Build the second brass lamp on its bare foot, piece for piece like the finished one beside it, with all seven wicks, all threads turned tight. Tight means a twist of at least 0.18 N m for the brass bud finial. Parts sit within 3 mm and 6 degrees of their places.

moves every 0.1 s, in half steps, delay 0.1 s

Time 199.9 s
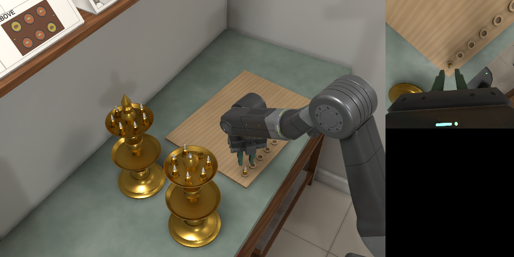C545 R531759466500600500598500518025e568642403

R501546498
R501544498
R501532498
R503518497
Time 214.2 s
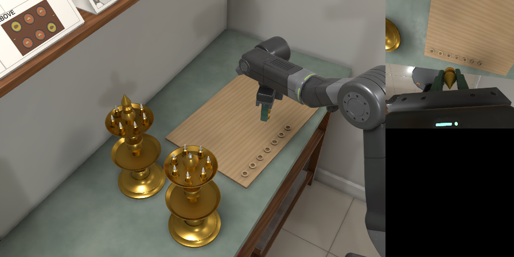C545 R545724482500600500532500595028e581636402

R441442432500470500500
R441442432500470500500
R443442432500470500500
R443440432499468502500
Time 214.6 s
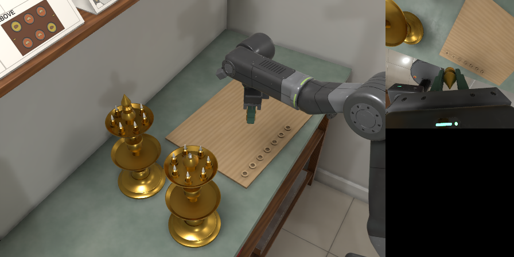C545 R531711468501600500509500600028e580632391

R441440432499468502500
R441442432500470500500
R441442432500470500500
R443442432500470500500
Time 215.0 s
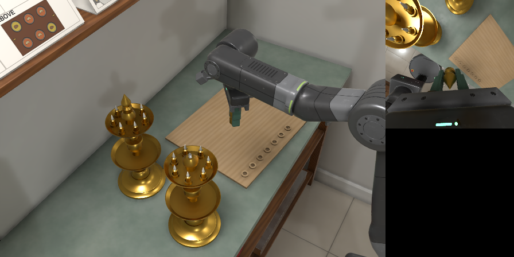C545 R519700455500600500488500599028e579630383

R443446432500472500500
R441454432498476500500
R441466432498482500500
R444480434500488500500
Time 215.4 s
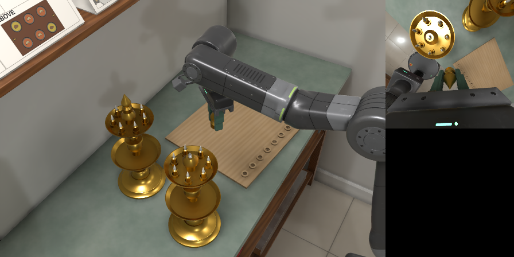C545 R504687438500600500464500593028e575630378

R447490437
R458498447
R467504461499500502500
R481516476
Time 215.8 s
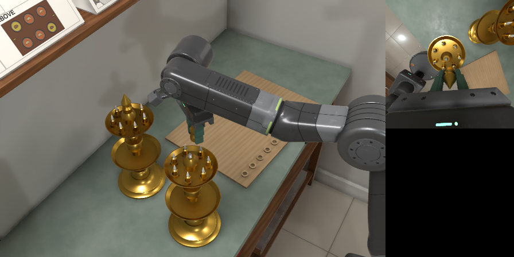C545 R492685425501600500459500591028e570631374

R493524487
R499514496
hold
R502498500
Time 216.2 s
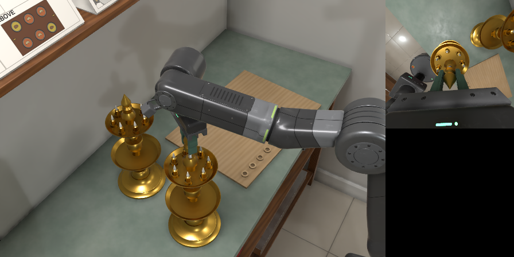C545 R489689421500600500459500591028e569631374

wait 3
R504498499
R504498501
hold
hold
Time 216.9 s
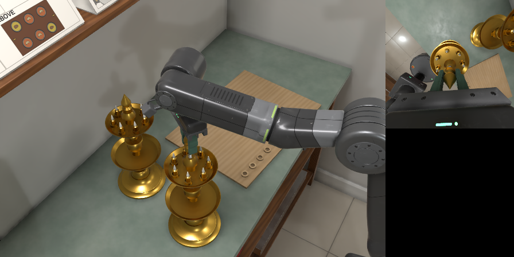C545 R489689422500600500459500591028e569631374

hold
R501512498
R501526498
R501524498
R502516500
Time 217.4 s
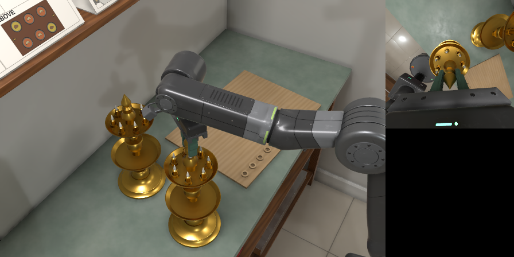C545 R489692422500600500459500591028e569631374

R502510500
R502510500
hold
R504502499
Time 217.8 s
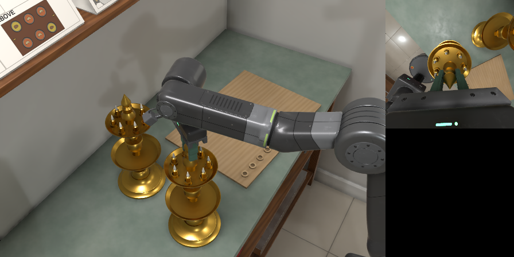C545 R489695422500600500459500591028e569631374

hold
hold
R504500499500522500500
R504500499500548500500
R504500499500574500500
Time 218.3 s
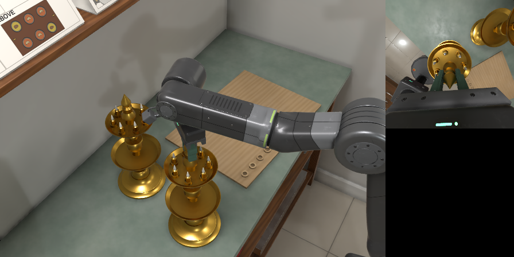C545 R489695422500600500470500595028e569631374

R504500499500596500500
R504500499500604500500
R504500499500606500500
R504500499500606500500
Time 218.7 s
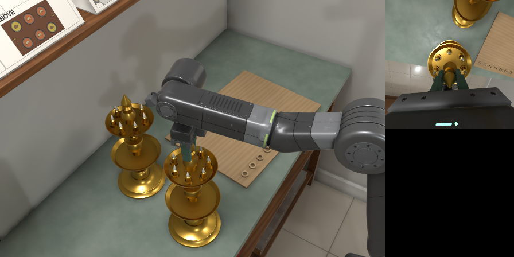C545 R489695422500600500540500592028e569631374

R504500499500606500500
R504500499500606500500
R504500499500604500500
R504500499500604500500
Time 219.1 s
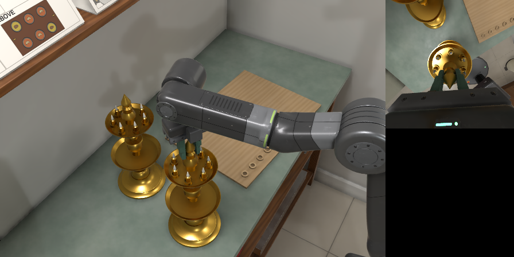C545 R489695422500600500594500534028e569631374

R504498499500606500500
R504498499500606500500
R504498499500606500500
R504498499500606500500
